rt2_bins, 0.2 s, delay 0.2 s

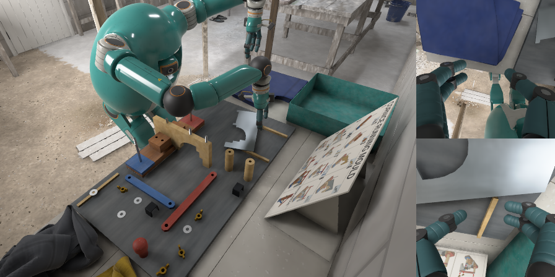R 587 -42 50, 13 5 -99, -22 97 2, 55, tips 0 -37 136, 12 35 136, -12 35 136. L 428 216 204, 0 -1 -100, 0 -100 1, 60, tips 0 39 145, 12 -38 147, -12 -38 147. Base. Camera 785 -827 686, -36 65 -67, 88 47 -2

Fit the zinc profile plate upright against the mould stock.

0 126 118 131 122 129 186 155 128 130 126 128 128 128 128 128 128 128 128 128 128 128 128 133 128 128 128 128 128 128 128 128 128 128 128 128
